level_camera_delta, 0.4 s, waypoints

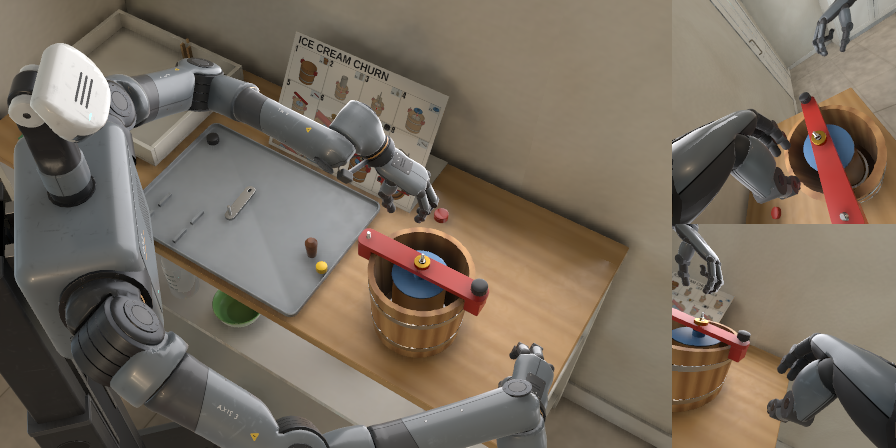R 283 1329 682, -7 87 48, 52 -38 76, 39, tips 17 19 124, 26 75 125, 6 75 124, -13 40 67. L 109 1271 1003, 1 100 1, -96 0 29, 39, tips 16 -19 123, 26 -75 125, 6 -74 124, -13 -40 66. Base. Camera 1572, -2 79 61, 100 2 0

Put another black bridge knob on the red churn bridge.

R500500500500500500501t500500500i500500500m500500500r500500500 L400522601499469500499t500500500i500500500m500500500r500499500 B500500500
